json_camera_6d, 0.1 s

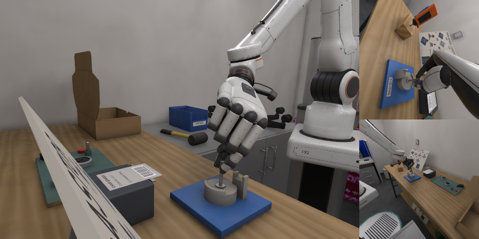R 95 93 492, -45 89 7, 12 13 -98, 0, tips 21 54 177, 23 82 178, 9 64 89, -14 61 80, -31 59 72. Base. Camera 291, 3 -98 -21
{"arm": {"position": [0.095, 0.093, 0.492], "rotation": [0.886, 0.431, 0.168, 0.121, 0.135, -0.983], "gripper": 0.000, "thumb": [0.021, 0.054, 0.177], "index": [0.023, 0.082, 0.178], "middle": [0.009, 0.064, 0.089], "ring": [-0.014, 0.061, 0.080], "little": [-0.031, 0.059, 0.072]}, "base": [0.000, 0.000, 0.000]}

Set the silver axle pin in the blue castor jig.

{"arm": {"position": [0.092, 0.081, 0.489], "rotation": [0.886, 0.431, 0.169, 0.122, 0.135, -0.983], "gripper": 0.003, "thumb": [0.021, 0.049, 0.177], "index": [0.022, 0.087, 0.178], "middle": [0.009, 0.064, 0.090], "ring": [-0.014, 0.061, 0.081], "little": [-0.031, 0.059, 0.073]}, "base": [0.000, 0.000, 0.000]}
